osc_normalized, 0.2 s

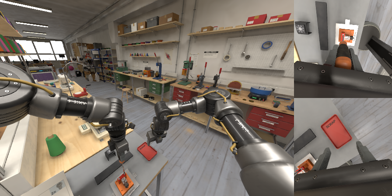R 560 -249 147, 31 0 -95, 1 -100 0, 69. L 491 -34 213, 0 0 -100, -96 -26 0, 29. Base. Camera 137 -34 672, 85 -33 -40, -36 -93 0

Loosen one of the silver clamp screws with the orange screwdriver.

[0.000, 0.000, 0.000, 0.000, 0.000, 0.000, -0.26, 0.010, -0.008, -0.005, -0.004, 0.003, -0.652, 1.00, 0.000, 0.000, 0.000]
